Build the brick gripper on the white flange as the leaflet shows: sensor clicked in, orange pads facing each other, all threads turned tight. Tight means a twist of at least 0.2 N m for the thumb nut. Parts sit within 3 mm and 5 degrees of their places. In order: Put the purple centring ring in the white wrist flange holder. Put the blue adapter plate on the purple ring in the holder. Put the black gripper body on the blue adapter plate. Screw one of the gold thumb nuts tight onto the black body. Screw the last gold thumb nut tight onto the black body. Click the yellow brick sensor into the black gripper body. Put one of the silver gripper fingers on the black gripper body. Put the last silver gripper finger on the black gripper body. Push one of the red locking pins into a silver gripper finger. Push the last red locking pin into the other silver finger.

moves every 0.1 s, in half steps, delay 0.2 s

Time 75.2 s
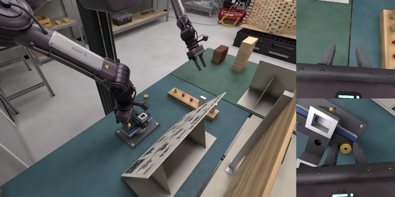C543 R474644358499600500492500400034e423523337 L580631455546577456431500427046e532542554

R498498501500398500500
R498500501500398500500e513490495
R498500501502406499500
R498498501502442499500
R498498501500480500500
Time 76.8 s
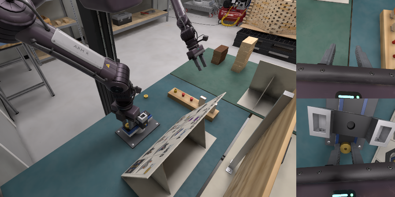C543 R474644358500600500584500446023e426521336 L580631455546577456431500427046e532542554

R497498502498602501500
R497498502498602501500
R497498502500602500500e501504502
R497498502500604500500
R498498504498604501500
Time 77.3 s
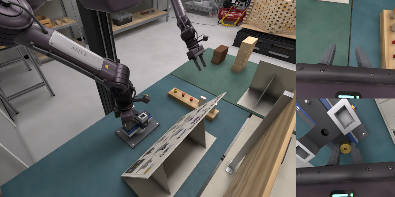C543 R474644358500600500506500400023e423522337 L580631455546577456431500427046e532542554

R498498504498602501500
R498498504500602500500
R498498504500602500500
R498498504500602500500
R498498504500602500500
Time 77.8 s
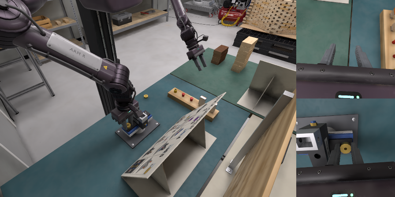C543 R474644358500600500420500440023e421524338 L580631454546577456431500427046e532542554

R498498504500602500500
R498498504500602500500e501504502
R498498504500604500500
R498498504500604500500
R498498504500602500500
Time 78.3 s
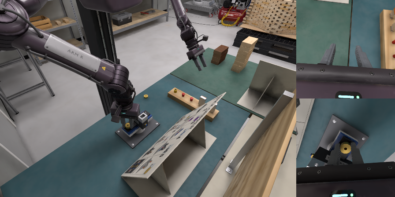C543 R474644358500600500403500523023e419526339 L580631455546577456431500427046e532542554

R499498503500602500500
R499498503500602500500
R499498503500602500500
R499498503500602500500
R499498503500602500500e501506502
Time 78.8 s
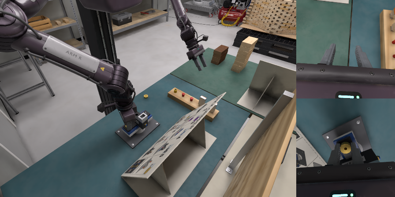C543 R474644358500600500475500597023e417528340 L579631455546577456431500427046e532542554

R499500503500602500500
R499500503500604500500
R499500503500604500500
R499500503500602500500
R498500501500594500511
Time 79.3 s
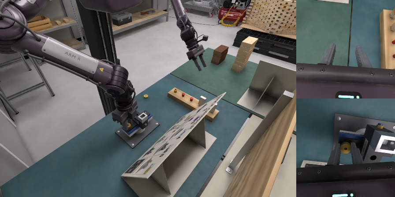C543 R474644358500600500567500574023e415530341 L579631455546577456431500427046e532542554

R498500501500560500500
hold
hold
hold
hold
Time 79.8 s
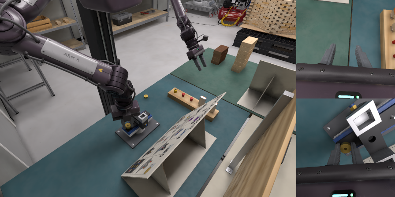C543 R474644358500600500596500528023e414531342 L580631455546577456431500427046e532542554

hold
hold
R499498503
hold
hold
hold
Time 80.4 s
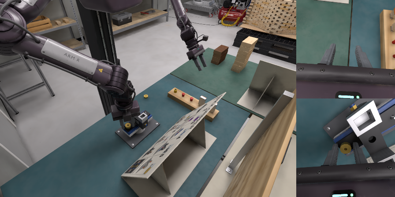C543 R474644358500600500596500528034e414531342 L580631455546577456431500427046e532542554

R498498501500458500500
R498498501500414500500e512492493
R498498501500398500500
R500498500500398500500
R498500501500398500500
R498498501500396500500
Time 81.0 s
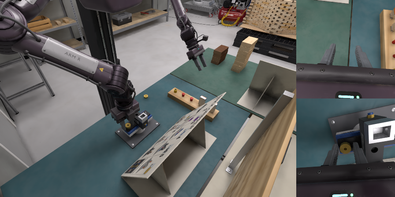C543 R474644358500600500570500572034e416530341 L580631455546577456431500427046e532542554

R497498502500396500500
R498498501500398500500
R498500501500398500500e513494495
R498500501500398500500
R500498500500398500500
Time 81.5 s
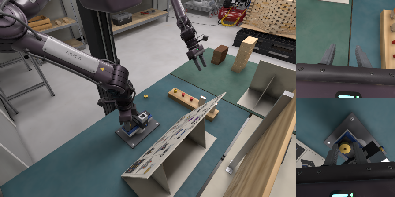C543 R474644358500600500469500595034e418528340 L580631455546577456431500427046e532542554

R498498501500398500500
R497498502500396500500
R498498501500396500500
R498500501500398500500e515492494
R500498500499398498500
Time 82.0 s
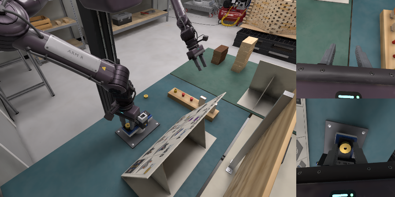C543 R474644358499600500404499527034e419526339 L580631455546577456431500427046e532542554

R500498500500398500500
R497498502500398500500
R498500504502398499500
R499498503500398500500
R500498500500398500500
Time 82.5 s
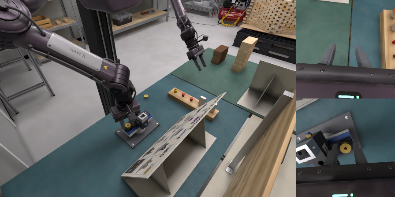C543 R474644358500600500424500435034e421524338 L580631455546577456431500427046e532542554

R500498500500398500500e513492495
R498500501500398500500
R498500501500396500500
R498498501500396500500
R498498501502398499500
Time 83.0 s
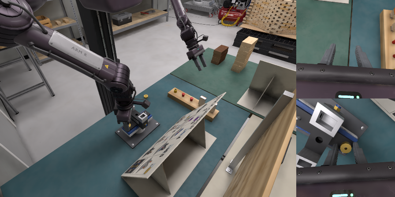C543 R474644358499600500511500401034e424522337 L580631455546577456431500427046e532542554

R498498501502398499500e516490495
R498498501500406500500
R498498501500442500500
R498500501500480500500
hold
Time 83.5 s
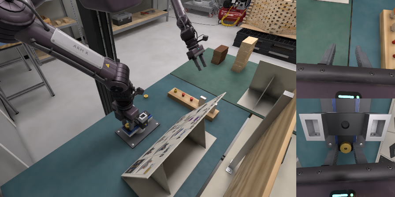C543 R474644358500600500586500448034e426520336 L580631455546577456431500427046e532542554

R498498501500500500466
hold
hold
hold
hold
hold
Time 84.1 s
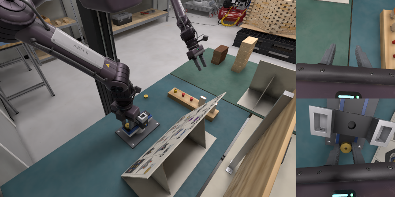C543 R474644358500600500588500452023e426520336 L580631455546577456431500427046e532542554

R498500501500508500500
R498500501500544500500
R498500501500582500500
R497500502500600500500
R497500502498604501500
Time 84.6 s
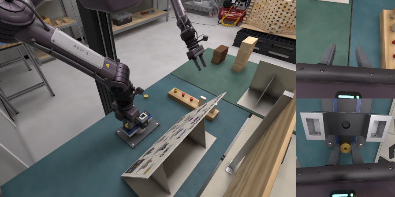C543 R474644358500600500567500426023e425521336 L580631455546577456431500427046e532542554

R497500502498604501500
R498500504500604500500
R498500504500604500500
R498500504500604500500e501506502
R498500504500602500500
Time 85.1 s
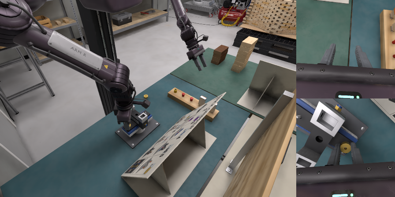C543 R474644358500600500475500403023e422523337 L580631455546577456431500427046e532542554

R498500504500602500500
R498500504500604500500
R498500504500604500500
R498500504500604500500
R498500504500604500500
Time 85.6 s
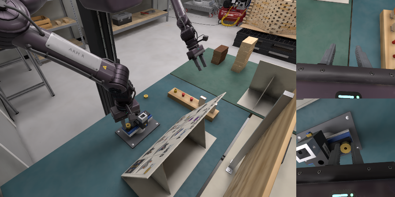C543 R474644358500600500405500468023e420525338 L580631455546577456431500427046e532542554

R498500504500604500500
R498500504500604500500
R499500503500602500500e504506502
R499500503500602500500
R499500503500604500500
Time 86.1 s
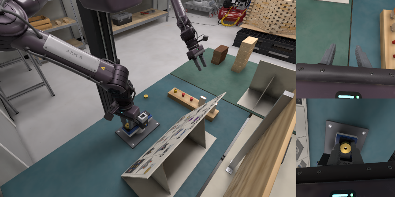C543 R474644358500600500421500562023e418526339 L580630455546577456431500427046e532542554

R499500503500604500500
R499500503500604500500
R499500503500598500500
R499500503500562500500
R499500503500524500500
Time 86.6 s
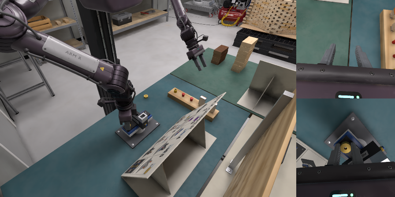C543 R474644358500600500497500600023e417528340 L579631455546577456431500427046e532542554

hold
hold
R497500502500504500511
hold
hold
hold
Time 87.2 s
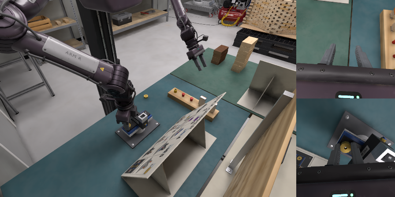C543 R474644358500600500515500599024e416529341 L580631455546577456431500427046e532542554

R500496500
R500474500500500500500
R500452500
R500444500
R497448502500492500510
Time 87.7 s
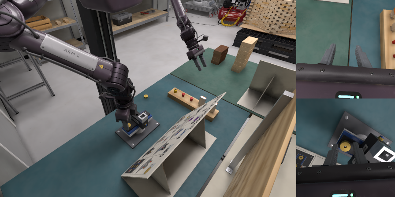C543 R474639358500600500516500599035e415526340 L580631455546577456431500427046e532542554

R499466503500454500500
R498488501500412500500
R498500501501394502500e510494494
R500500500500392500500
R501498502500392500500
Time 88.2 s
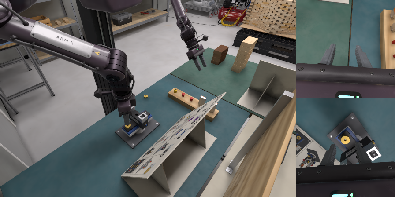C543 R474632358500600500461500592045e414522339 L579631455546577456431500427046e532542554

R497500502500392500500
R497500502500392500500
R498498501500392500500
R499498503500392500500
R498500501500392500500
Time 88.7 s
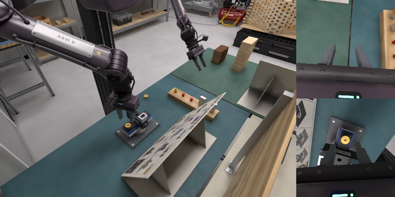C543 R474632358500600500401500514045e415521338 L579630455546577456431500427046e532542554

R498500501500390500500
R498498501500390500500e509492495
R498498501500392500500
R498498501500392500500
R499500503502392499500
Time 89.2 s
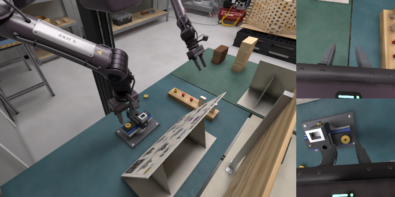C543 R474632358499600500430499428045e416520338 L580631455546577456431500427046e532542554

R499500503502392499500
R498498501500392500500
R499492503500396500500
R503466512500424500500
R505440525500454500500
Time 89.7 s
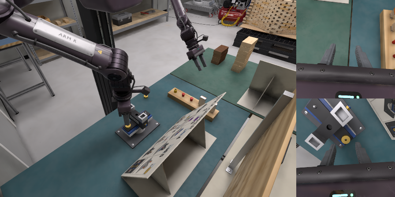C543 R474631358500600500535500406045e416519337 L580631455546577456431500427046e532542554

R512438549500464500500
R519450572500464500500
R522470586500464500500e555520491
R524486590500464500500
R525502592500464500500
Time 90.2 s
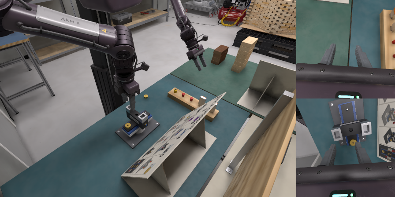C543 R478618373500600500568500427045e421518336 L579631455546577456431500427046e532542554

R525516592500462500500
R522526591500462500500
R521532589500464500500
R522538586500464500500
R520546583500464500500
